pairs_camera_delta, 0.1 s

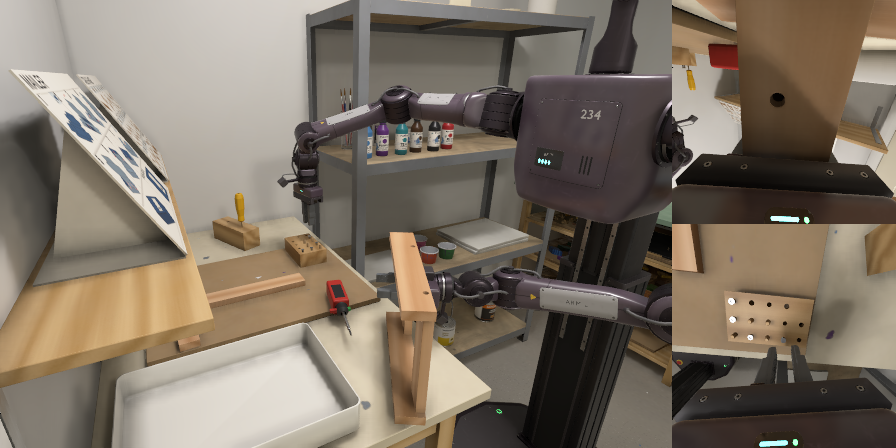R -91 -12 1277, 1 93 36, -60 -28 75, 20. L 105 140 872, -100 -2 7, -7 36 -93, 59. Base. Camera 574, -1 -93 -36

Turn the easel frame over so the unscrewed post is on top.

R: position x=+0 y=+0 z=+0 | L: position x=+1 y=+3 z=+2 rotation rx=-2.0 ry=+0.2 rz=-0.4 grip=-10 | base forward=+0 left=+0 turn_left=+0.0
